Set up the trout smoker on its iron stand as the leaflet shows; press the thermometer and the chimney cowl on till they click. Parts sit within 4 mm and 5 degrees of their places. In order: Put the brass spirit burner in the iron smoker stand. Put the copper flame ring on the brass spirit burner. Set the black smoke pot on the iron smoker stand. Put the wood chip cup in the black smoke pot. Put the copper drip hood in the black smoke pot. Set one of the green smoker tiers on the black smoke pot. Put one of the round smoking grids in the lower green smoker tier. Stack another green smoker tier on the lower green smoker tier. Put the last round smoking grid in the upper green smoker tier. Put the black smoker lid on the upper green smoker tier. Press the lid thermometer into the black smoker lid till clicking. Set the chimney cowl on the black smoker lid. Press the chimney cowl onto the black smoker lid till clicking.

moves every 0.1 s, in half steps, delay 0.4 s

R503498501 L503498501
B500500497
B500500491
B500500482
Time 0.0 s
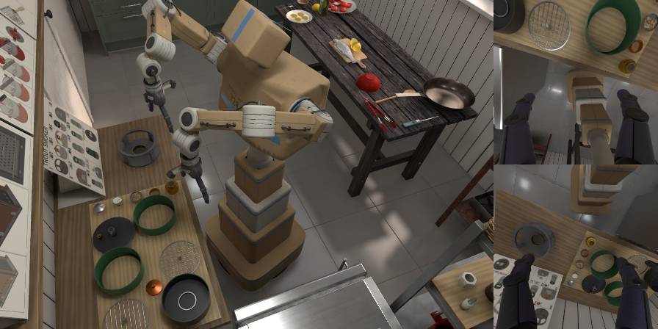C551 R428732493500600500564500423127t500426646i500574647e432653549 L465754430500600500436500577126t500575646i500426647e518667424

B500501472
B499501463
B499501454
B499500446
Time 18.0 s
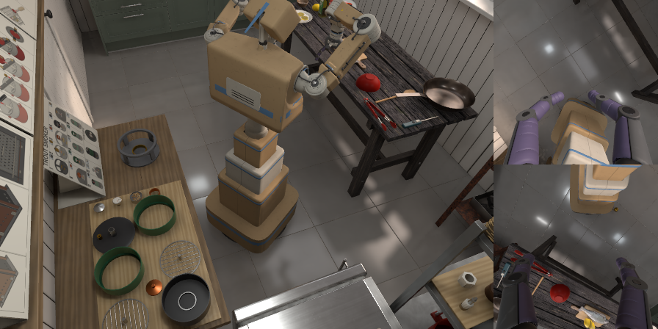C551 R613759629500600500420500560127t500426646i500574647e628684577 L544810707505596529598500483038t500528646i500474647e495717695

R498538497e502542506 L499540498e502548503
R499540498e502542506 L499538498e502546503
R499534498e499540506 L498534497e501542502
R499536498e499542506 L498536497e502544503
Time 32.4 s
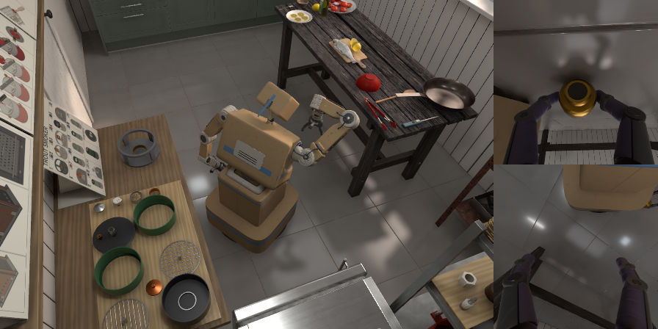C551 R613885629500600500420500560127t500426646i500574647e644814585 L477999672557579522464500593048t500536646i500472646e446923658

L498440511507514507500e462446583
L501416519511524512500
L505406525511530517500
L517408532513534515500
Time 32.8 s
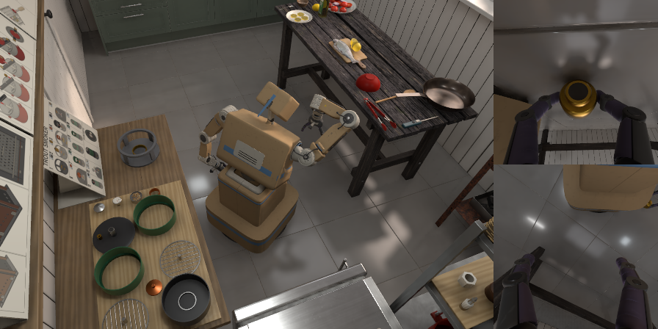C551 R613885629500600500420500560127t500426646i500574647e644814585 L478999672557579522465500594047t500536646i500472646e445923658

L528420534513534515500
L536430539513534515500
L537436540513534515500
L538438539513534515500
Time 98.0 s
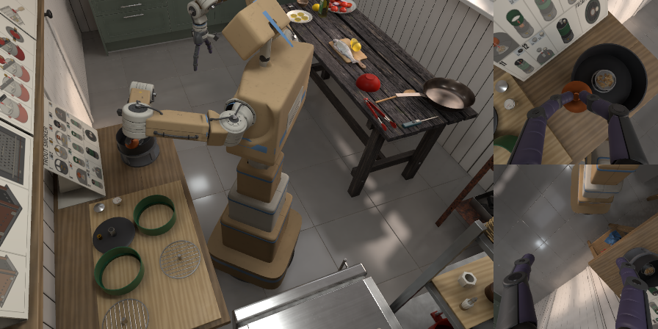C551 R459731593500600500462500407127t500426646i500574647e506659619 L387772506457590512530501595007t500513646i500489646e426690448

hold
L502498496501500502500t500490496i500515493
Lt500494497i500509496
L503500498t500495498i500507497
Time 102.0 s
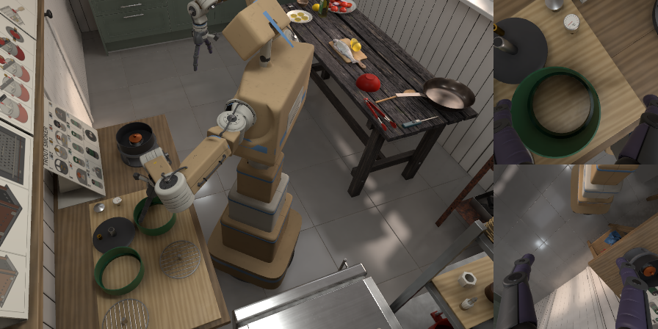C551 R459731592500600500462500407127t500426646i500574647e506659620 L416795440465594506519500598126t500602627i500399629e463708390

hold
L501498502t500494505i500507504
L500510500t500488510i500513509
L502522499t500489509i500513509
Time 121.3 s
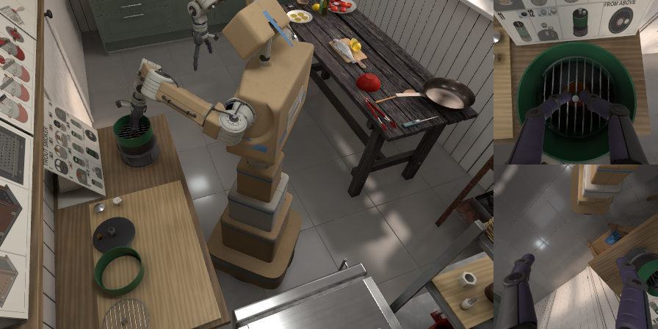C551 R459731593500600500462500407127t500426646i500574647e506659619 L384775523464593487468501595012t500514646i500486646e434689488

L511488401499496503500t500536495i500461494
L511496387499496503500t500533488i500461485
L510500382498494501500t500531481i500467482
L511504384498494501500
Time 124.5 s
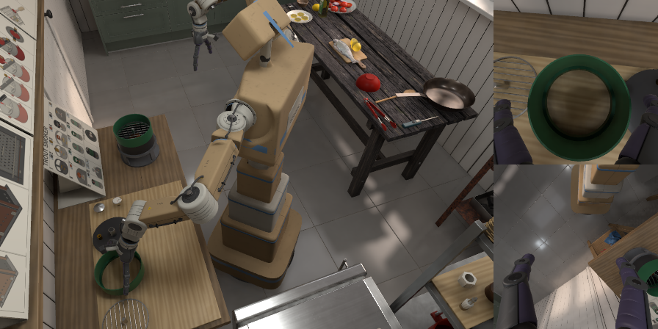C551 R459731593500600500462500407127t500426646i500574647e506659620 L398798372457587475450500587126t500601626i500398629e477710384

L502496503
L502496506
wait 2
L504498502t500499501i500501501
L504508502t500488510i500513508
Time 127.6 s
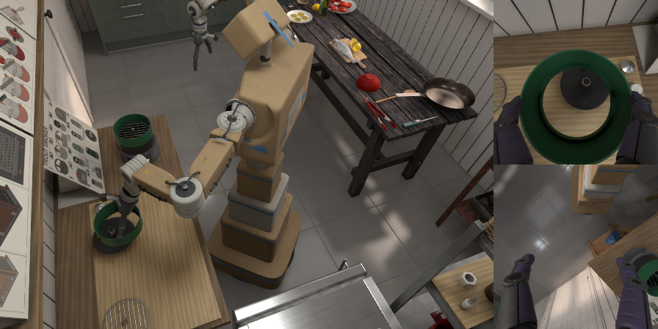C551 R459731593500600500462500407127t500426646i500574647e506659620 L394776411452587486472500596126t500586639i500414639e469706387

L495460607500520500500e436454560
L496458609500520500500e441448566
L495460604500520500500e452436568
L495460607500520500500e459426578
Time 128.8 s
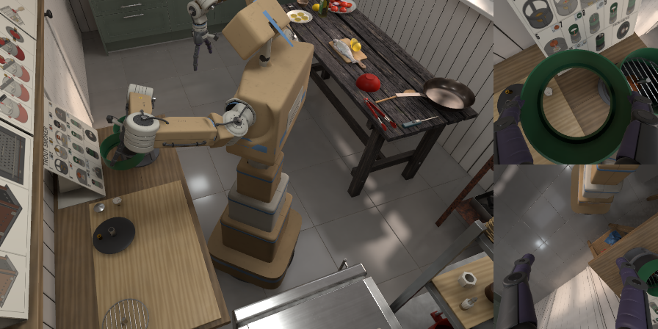C551 R459731593500600500462500407127t500426646i500574647e506658620 L388754479451587507514500599126t500586639i500414639e435679425

L495502604503520501500
L498504586503516501500
L500506560501512502500
L501502531
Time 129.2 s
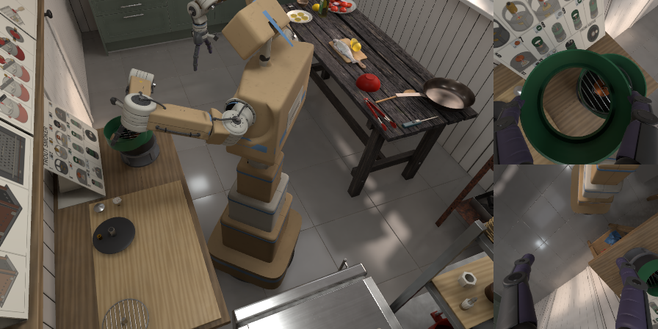C551 R459731593500600500462500407127t500426646i500574647e506658620 L385754503453587514529500596126t500586639i500414639e430678444

hold
L502496499
hold
hold
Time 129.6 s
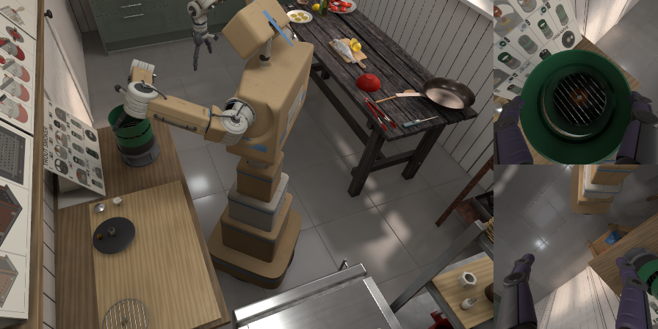C551 R459731593500600500462500407127t500426646i500574647e506658620 L384756522455587520540500592126t500586639i500414639e429680458

hold
hold
L504496495
hold
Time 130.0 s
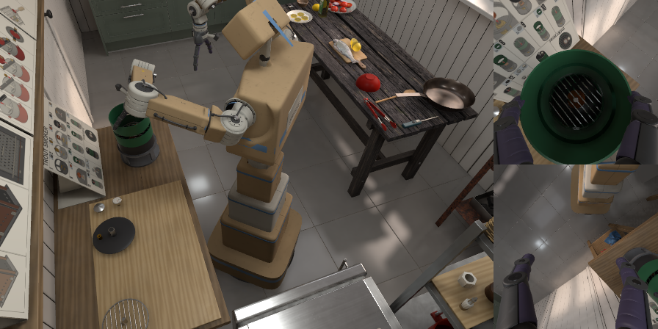C551 R459731593500600500462500407127t500426646i500574647e506658620 L383756524454587520541500591126t500586639i500414639e429680459

L502496496
hold
hold
hold
L504506499
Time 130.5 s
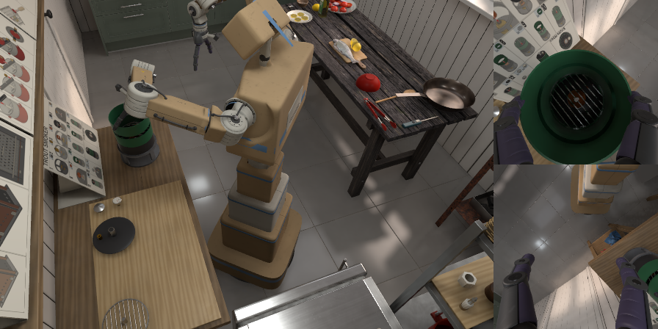C551 R459731593500600500462500407127t500426646i500574647e506658620 L383757523454587520541500591126t500586639i500414639e428680459

L504516499
L504518499
L503514498
L504506499
hold
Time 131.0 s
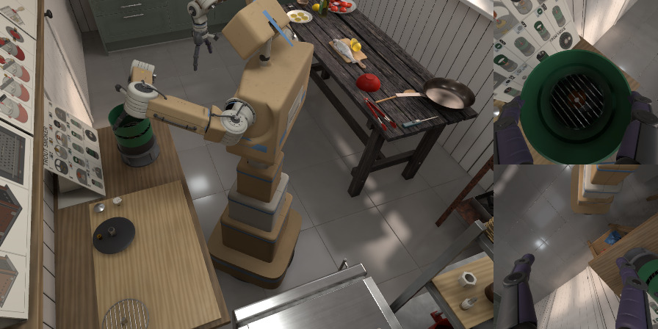C551 R459731593500600500462500407127t500426646i500574647e506658620 L383757523454587520540500591126t500586639i500414639e428681459

hold
hold
Lt500484507i500526510
L502496499t500501500i500500501
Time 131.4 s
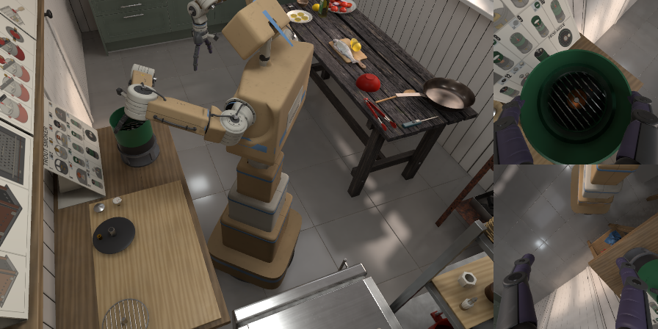C551 R459731593500600500462500407127t500426646i500574647e506658620 L383761523454587520540500591126t500586639i500414639e428683459

Lt500502499i500498499
L502490499t500503497i500497497
L504474499t500510491i500490493
L504460499t500512490i500486491
L503470498t500508494i500491495
L502486499t500502498
Li500501501
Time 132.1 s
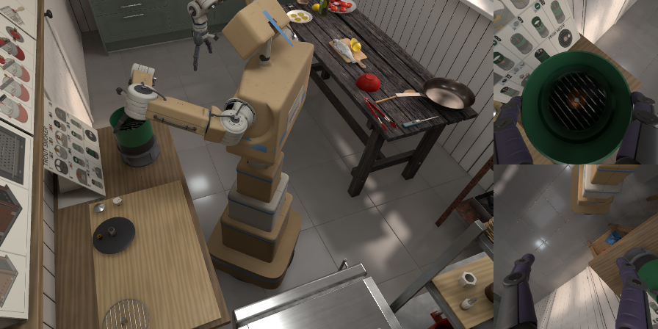C551 R459731593500600500462500407127t500426646i500574647e506658620 L383760523454587520541500591126t500590636i500411637e428683459

hold
L504496495t500494505i500506503
L507490474500496500500t500488510i500512507
L510484447500490500500i500512507
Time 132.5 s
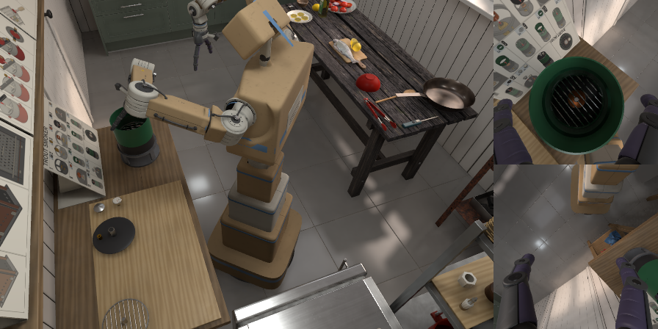C551 R459731593500600500462500407127t500426646i500574647e506658620 L383755523454587521541500591126t500599628i500400630e429680459

L516486419500484500500t500489509i500511508
L517488400500482500500t500489507i500512508
L517490392500480500500t500488507i500512507
L517490392500478500500t500489505i500513506e519490424
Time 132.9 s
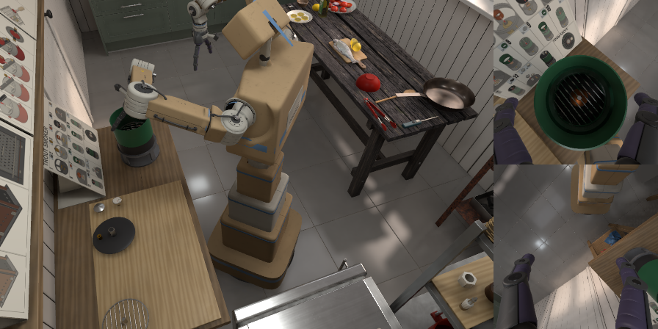C551 R459731593500600500462500407127t500426646i500574647e506658620 L384754520454587519539500592126t500591635i500408635e429679457

L517494392500478500500t500492503i500512504e526486427
L518498394499478498500t500494501i500509502e526496427
L517510397499480498500t500496500i500514501e524512431
L519522396497480499500t500495500i500512500
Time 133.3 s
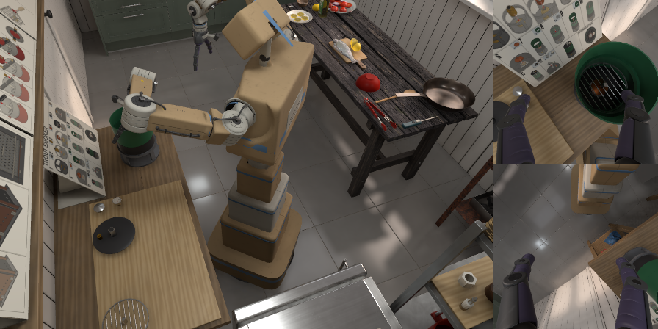C551 R459731593500600500462500407127t500426646i500574647e506658620 L387752498451586514526499597126t500577644i500422644e431678441

L517530397498480501500t500490500i500511500
L517530400498480501500t500490500i500511500
L518530401500480500500t500491500i500511500
L517530400499480498500t500493500i500511500
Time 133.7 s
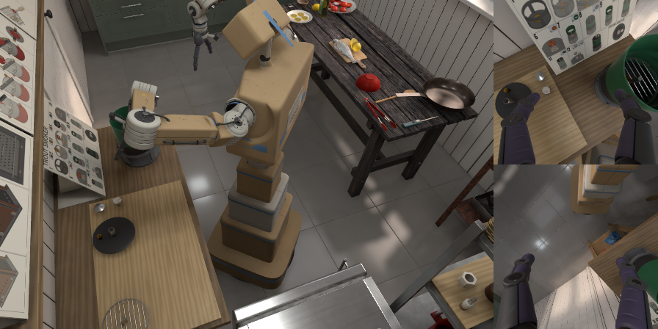C551 R459731593500600500462500407127t500426646i500574647e506659620 L391754476450586506511499599116t500569646i500437647e437678424

L517532400497478499500t500493500i500511500
L517532400498478501500t500493500i500511500
L518530401498480501500t500492500i500512500
L518530398498480501500t500491500i500512500
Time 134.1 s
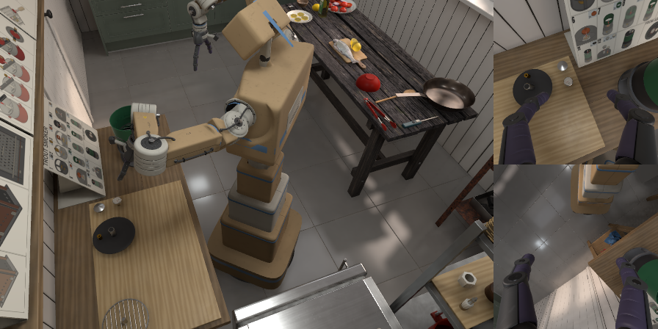C551 R459731593500600500462500407127t500426646i500574647e506659620 L394761453449586499496499600090t500557646i500450647e444686408

L518530401498480501500t500491500i500512500
L517530400498480501500t500492500i500505500
L515530401498480501500t500490500i500506500e563538472
L517530400498480501500t500488500e564522476
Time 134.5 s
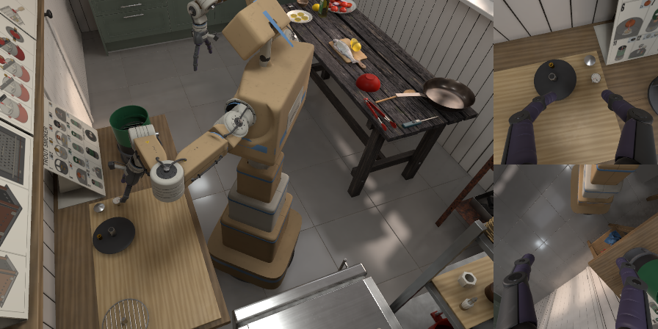C551 R459731593500600500462500407127t500426646i500574647e506659620 L397768431450586491481499598068t500548646i500463647e456699395

L517530397498480501500t500488500e561516480
L517528400499480503500t500493498i500513496
L517528400499480503500t500496500i500501500
L515528401498480501500i500498500
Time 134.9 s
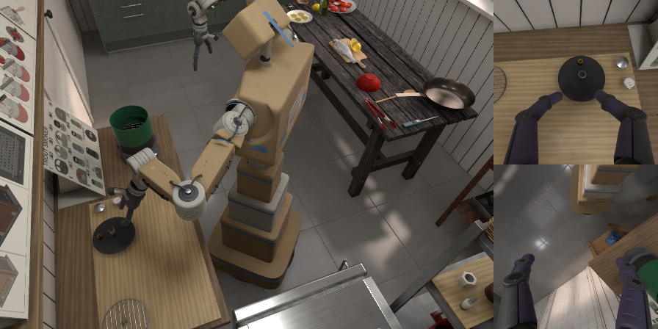C551 R459731593500600500462500407127t500426646i500574647e506659620 L401776409452586484467499594048t500536646i500472647e471710387

L515530401498480501500e531514496
L515530401499480503500e523514499
L518530401499480503500e519512499
L517530400497480502500e506510501
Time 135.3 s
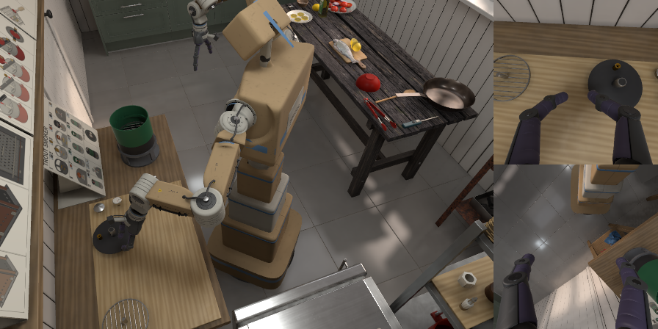C551 R459731593500600500462500407127t500426646i500574647e506659620 L404783387454586477453499588031t500527646i500479646e484714383

L515530401497480502500
L513530402498480501500
L513530402499480503500e465476502
L514528406499480503500e450472505
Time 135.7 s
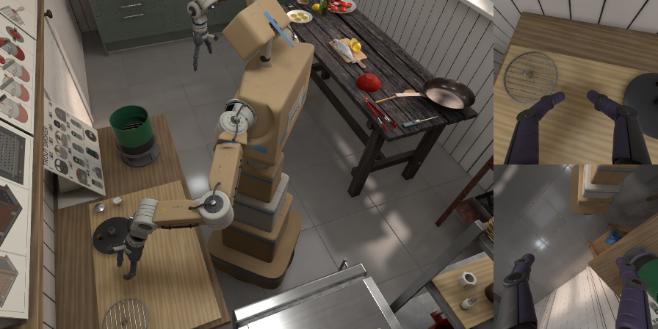C551 R459731593500600500462500407127t500426646i500574647e506659620 L408790365458586470441500581035t500526646i500475646e490716383

L512522425498484501500e446476510
L506514445498488501500
L504504473
L501498494
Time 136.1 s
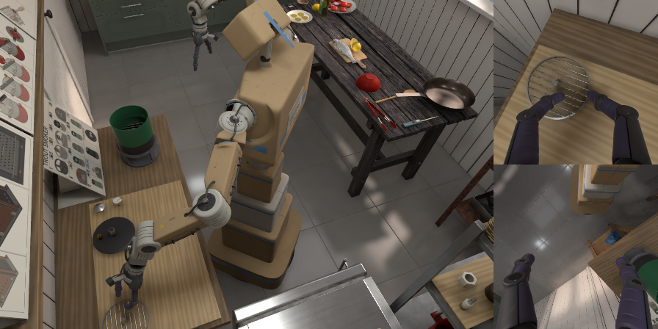C551 R459731593500600500462500407127t500426646i500574647e506659620 L411797343463585463430500571035t500526646i500475646e487714383

hold
hold
hold
hold
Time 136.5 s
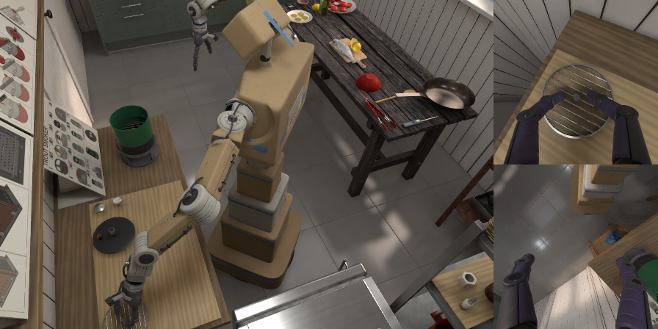C551 R459731593500600500462500407127t500426646i500574647e506659620 L412801332465585461425500566035t500526646i500475646e478711384

L503494505
L503494508
hold
hold
hold
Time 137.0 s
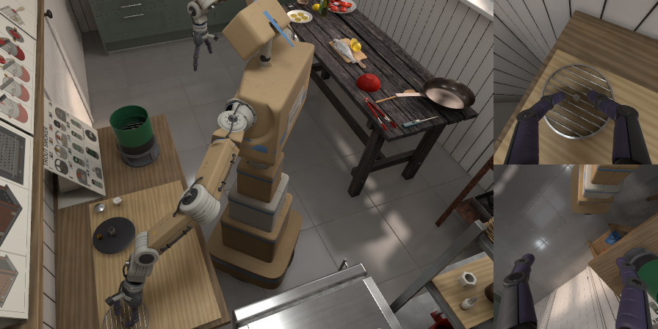C551 R459731593500600500462500407127t500426646i500574647e506659620 L412801332465585460425500566035t500526646i500475646e478711384

L503514501t500490499i500509500
L503530501t500487499i500511500
L503520501t500487500i500511500
L504504502t500499500i500502500
Lt500494498i500510497
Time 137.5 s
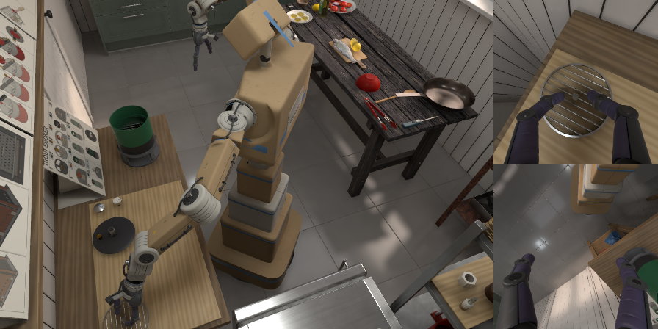C551 R459731593500600500462500407127t500426646i500574647e506659620 L412801333465585460425500566035t500526646i500475646e478711384

Lt500488495i500518493
Lt500483493i500524489
hold
hold
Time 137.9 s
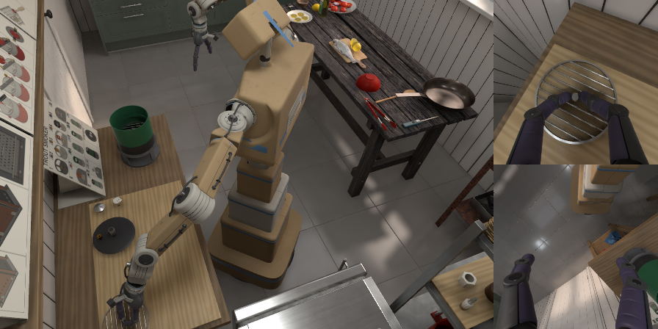C551 R459731593500600500462500407127t500426646i500574647e506659620 L412806333465585460425500566012t500514646i500485646e474712386

hold
hold
L506492501
hold
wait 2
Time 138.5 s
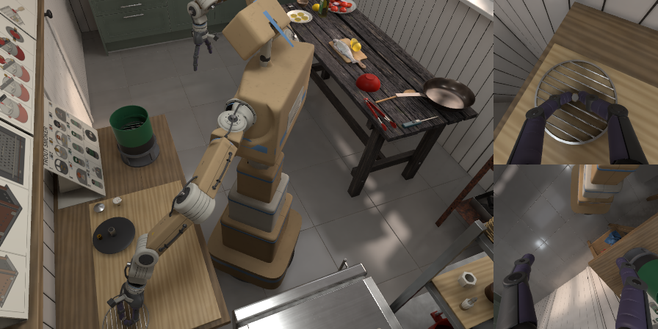C551 R459731593500600500462500407127t500426646i500574647e506659620 L412806333465585460425500566007t500511645i500488646e474712386

L503474508e508492494
L502454518500502500500e528480491
L500448543500510500500
L495452571500518500500
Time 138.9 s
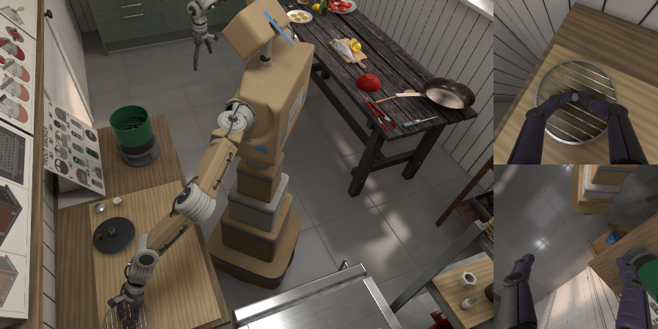C551 R459731593500600500462500407127t500426646i500574647e506659620 L412805333465585460425500566007t500511645i500488646e475712385

L489456592500524500500
L489458602500526500500
L489458606501528502500e528498498
L489458609501528502500e521500495
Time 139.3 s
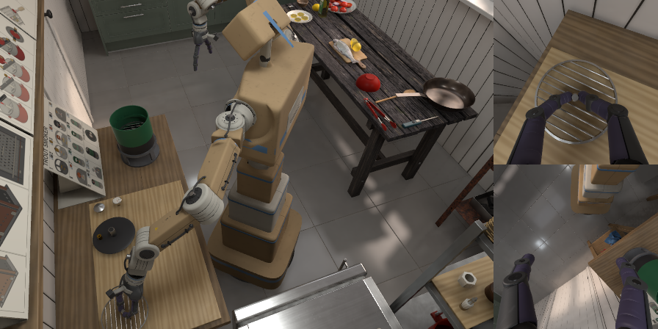C551 R459731593500600500462500407127t500426646i500574647e506659620 L412798339463585462428500569007t500511645i500488646e481709383

L487458610503528501500e506498498
L489460609502528499500e494498502
L489460609502528499500
L489460609502528499500
